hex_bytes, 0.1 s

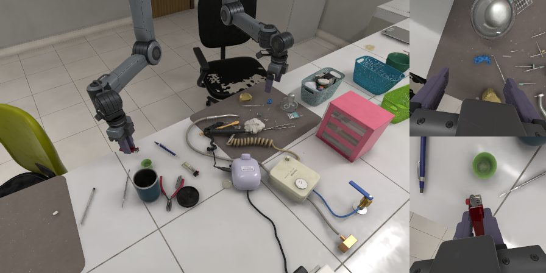R -294 747 638, 11 99 -10, -26 -7 -96, 22. L 316 715 999, 0 100 0, -57 0 -82, 94. Base. Camera 1593, 0 73 68, 100 1 0

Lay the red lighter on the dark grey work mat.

8C870D80F7F08107B3FFF800800800800800800000800800800
